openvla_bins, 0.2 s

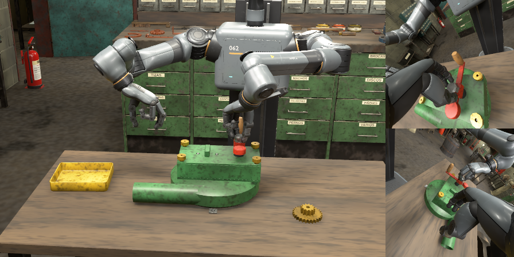R -143 -16 1508, 0 93 37, 100 3 -7, 50, tips 17 13 123, 27 80 125, 6 80 124, -13 40 67. L 142 20 1482, 0 93 38, 54 32 -78, 27, tips 17 -25 124, 26 -69 125, 6 -67 125, -13 -40 67. Base. Camera 763, 0 -93 -38

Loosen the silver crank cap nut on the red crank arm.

128 128 128 128 128 128 134 128 128 128 128 128 128 128 128 128 128 128 128 128 128 129 128 59 99 24 129 116 125 127 133 127 128 134 126 128 128 126 128 128 128
